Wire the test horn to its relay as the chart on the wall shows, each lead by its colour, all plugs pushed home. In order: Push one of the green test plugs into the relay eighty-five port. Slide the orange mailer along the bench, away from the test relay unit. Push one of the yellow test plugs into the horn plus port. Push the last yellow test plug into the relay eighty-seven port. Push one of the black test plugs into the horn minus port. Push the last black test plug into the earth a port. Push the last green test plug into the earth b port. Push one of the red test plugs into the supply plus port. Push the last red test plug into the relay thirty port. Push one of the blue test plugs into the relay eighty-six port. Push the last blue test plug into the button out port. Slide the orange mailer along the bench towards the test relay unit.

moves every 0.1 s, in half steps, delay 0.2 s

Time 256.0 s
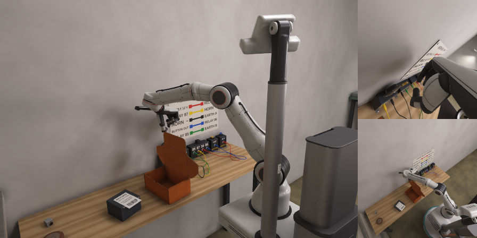C515 R476613604515597519537477590009t524545655i525589656m508561605r486557594l469556585e546546503

R420508408498472473500
R429524403499470471500
R435536400497468469500
R448548400495466467500
R459558402496466465500
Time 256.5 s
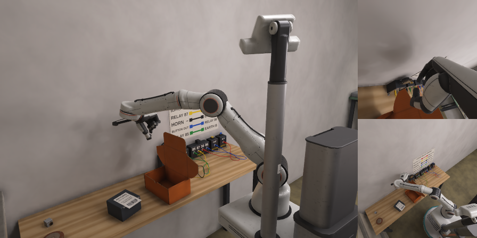C515 R454615580533591526503471596009t524545655i525589656m508561605r486557594l469556585e534551495

R472568402496466465500
R483574404495468467500
R499580409497468467500
R512586413498466465500
R525590421497468467500
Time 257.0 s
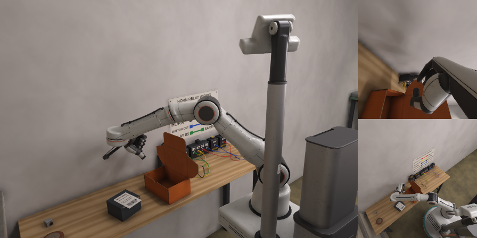C515 R446632553552577538464480591009t524545655i525589656m508561605r486557594l469556585e526556485

R536594429497470469500
R542588444496474473500
R541580460497480479500
R534566479496488487500
R527552494497494493500
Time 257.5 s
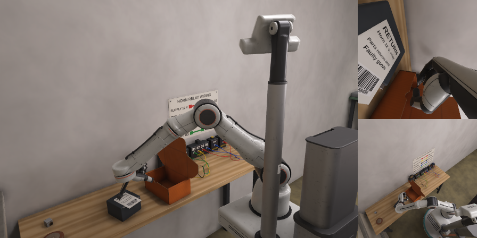C515 R454657535560559554436496577009t524545655i525589656m508561605r486557594l469556585e524557475

R516528503
R508510501498500500500
R502500500
hold
hold
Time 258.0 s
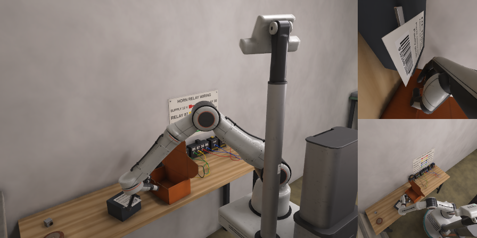C515 R458666534561557556432500574009t524545655i525589656m508561605r486557594l469556585e523558474

hold
hold
R504498501
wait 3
R508498503
R513498508500500502500
R516498513
